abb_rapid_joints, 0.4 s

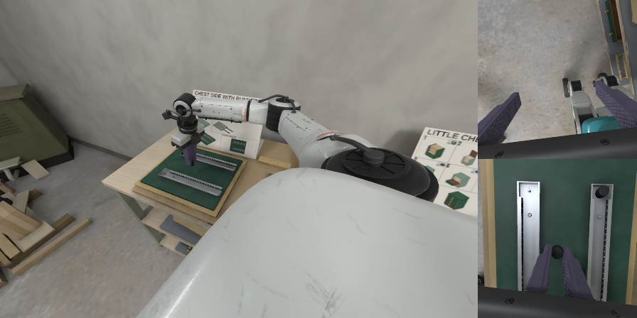R joints 73 56 -73 78 -103 81 18, 563 -397 898, 17 1 -99, 5 -100 0, 19. L joints 120 58 -84 119 -59 109 -112, 330 239 1146, 0 0 -100, 0 -100 0, 128. Torso joints 382. Base. Head -58 41. Camera 115 -71 1359, 40 -64 -66, -85 -53 0
T_ROB_R: MoveAbsJ [72.6,56.0,-73.0,78.0,-102.6,81.1,18.1], vmax, fine, tool0;
T_ROB_R: g_MoveTo 19.0;
T_ROB_L: MoveAbsJ [119.9,57.7,-83.6,119.2,-59.3,108.7,-112.3], vmax, fine, tool0;
T_ROB_L: g_MoveTo 128.0;
Set_torso [381.6];
Set_base [0.0,0.0,0.0];
Set_head [-57.9,41.2];

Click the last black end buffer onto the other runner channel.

T_ROB_R: MoveAbsJ [74.9,39.8,-74.1,61.7,-104.7,80.0,11.4], vmax, fine, tool0;
T_ROB_R: g_MoveTo 0.0;
